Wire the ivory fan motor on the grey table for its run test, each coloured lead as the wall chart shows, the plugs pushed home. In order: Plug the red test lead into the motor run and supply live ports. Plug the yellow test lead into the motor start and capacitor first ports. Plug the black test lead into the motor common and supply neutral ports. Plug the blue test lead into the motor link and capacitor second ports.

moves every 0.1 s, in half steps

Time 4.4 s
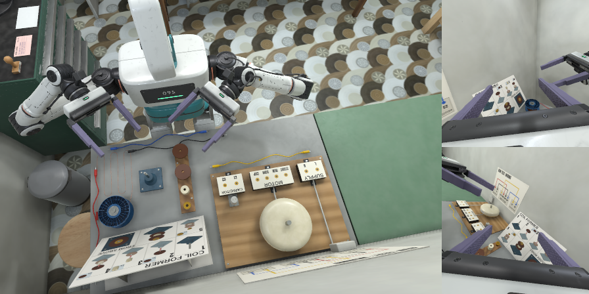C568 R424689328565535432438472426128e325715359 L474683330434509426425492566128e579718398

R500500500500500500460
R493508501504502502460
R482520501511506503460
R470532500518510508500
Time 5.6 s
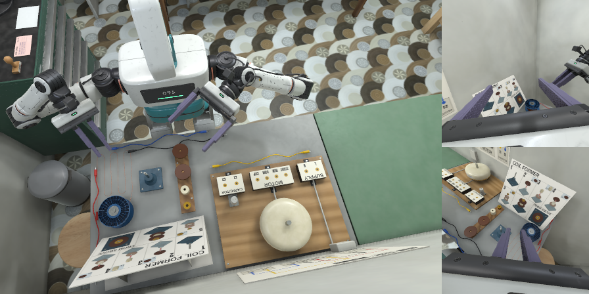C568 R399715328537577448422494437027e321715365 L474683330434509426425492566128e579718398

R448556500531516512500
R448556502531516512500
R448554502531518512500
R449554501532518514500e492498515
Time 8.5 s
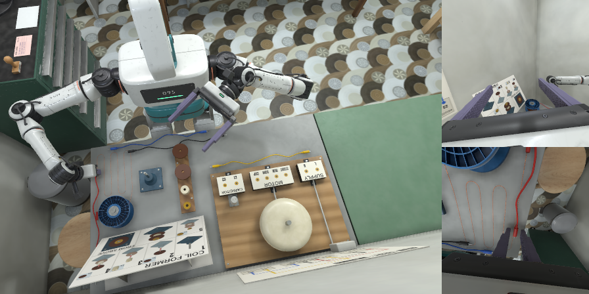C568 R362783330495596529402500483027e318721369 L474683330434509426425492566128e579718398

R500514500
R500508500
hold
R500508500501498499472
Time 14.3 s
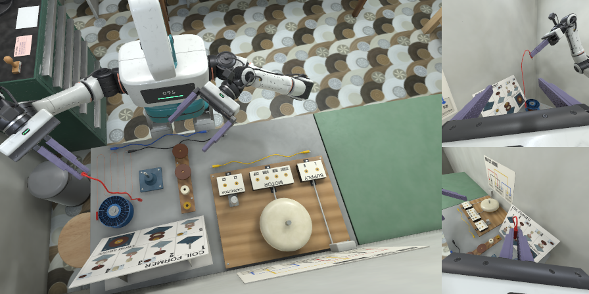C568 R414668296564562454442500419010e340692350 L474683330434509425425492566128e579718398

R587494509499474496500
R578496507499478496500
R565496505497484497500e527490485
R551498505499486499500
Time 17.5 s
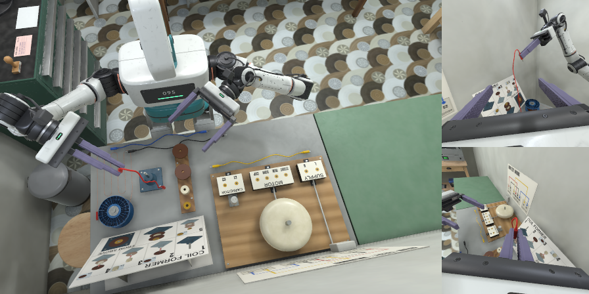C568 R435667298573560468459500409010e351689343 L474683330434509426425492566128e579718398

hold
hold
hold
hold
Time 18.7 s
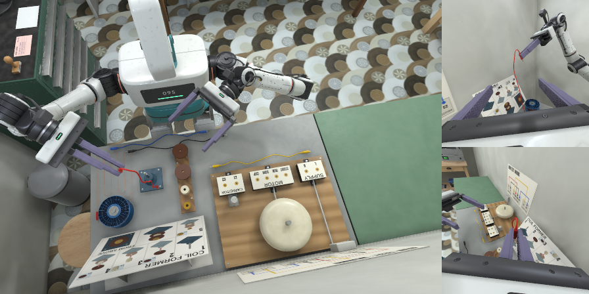C568 R435667298573560468459500409010e351689343 L474683330434509426425492566128e579718398

hold
hold
hold
hold
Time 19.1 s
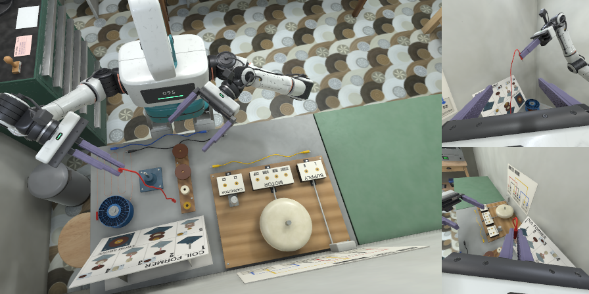C568 R435667298573560468459500409010e351689343 L474683330434509426425492566128e579718398

hold
hold
B500500499
B499500494
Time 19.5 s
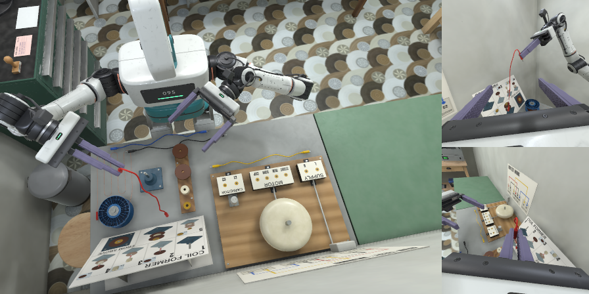C568 R435667298573560467459500409010e351689343 L474683330434509426425492566128e579718398

B498500485
B496500475
R497498500 B495500466
L497500500 B494500458
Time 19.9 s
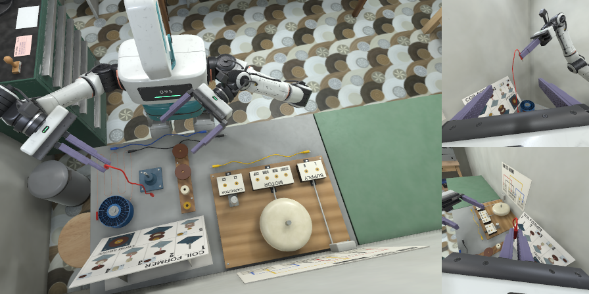C568 R423667301570560461451500413010e345689352 L465683330428509432431492572128e576718390

R499500501 B493500451
B492501444
R499500501 B491501437
R499498501 B490501431
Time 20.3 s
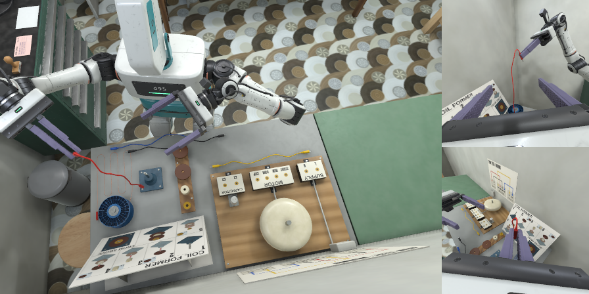C568 R400667311562560449436500423010e333689373 L447683331416509446445492583128e567718371

B490500427
R499500501500502500500 L499500501 B489500424
B489501422
B488501421
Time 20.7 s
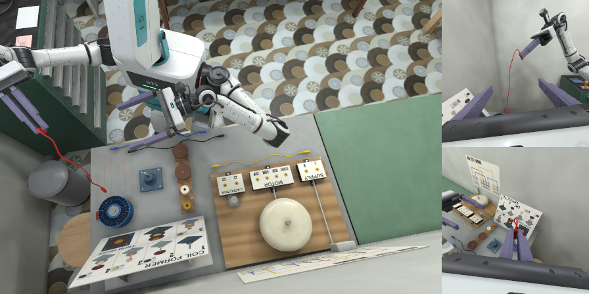C568 R374667330548560436420500441010e323689406 L423683339406509467466492594128e550718349

B488501421
B489501422
B490501424
B490501428
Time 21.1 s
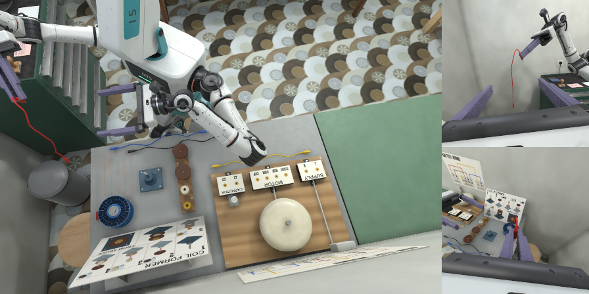C568 R352667354531560426408500461010e321689440 L403683351401509490490492599128e528718331

B490501432
B491500437
B492500443
B493500451
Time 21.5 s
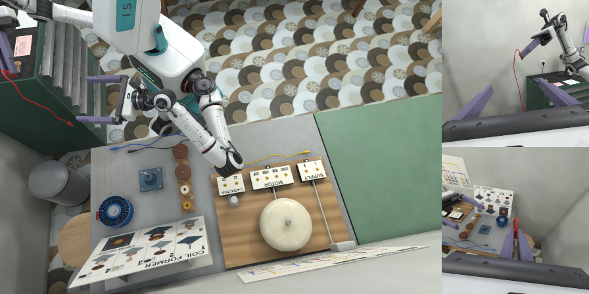C568 R340667377517560422402500479010e326689468 L389683364401509509508492599128e507718320

L501500499 B494500459
B495500467
R500500497 L501500499 B496500476
B498500485
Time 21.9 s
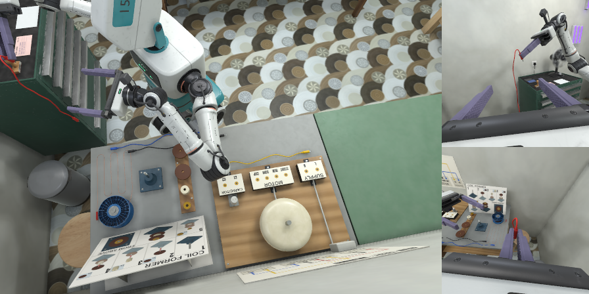C568 R336667389509560421401500488010e331689483 L383683372402509518517492598128e496718317

R502500496500498500500 L503500497 B499500494
B492500499
R501500499 B480500501
B465500500
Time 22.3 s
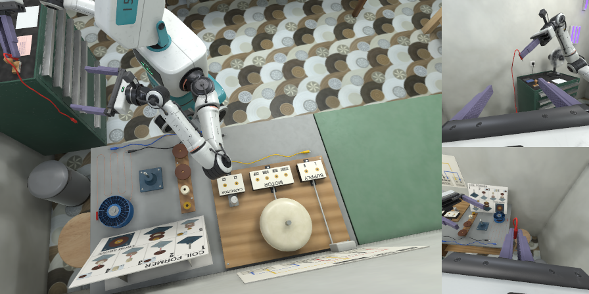C568 R339667392510560421401501488010e334689486 L387683375402509519518492598128e498718319

B453500500
L503498503 B445500500
B442500500
B442500500
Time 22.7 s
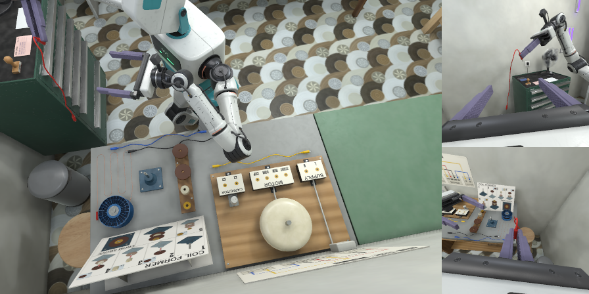C568 R358667408510560421401500488010e352689501 L406683391402509519518492598128e515718334

B447500501
B454500501
B465500500
B479500500
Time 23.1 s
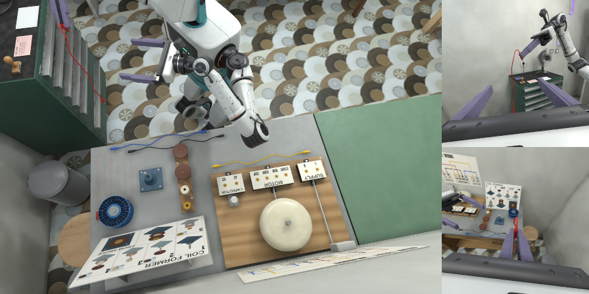C568 R373667421510560420401500488010e367689515 L421682404402509518518492598128e531718348

B493500501
B500500505
B501500514
B500500524
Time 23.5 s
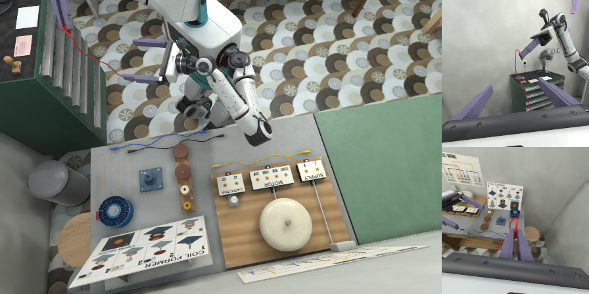C568 R374667418512560421401500485010e368689514 L423683402402509515515492599128e535718350

B500500534
R501500499 B500500543
R500500497 L500500497 B499500551
B499500557
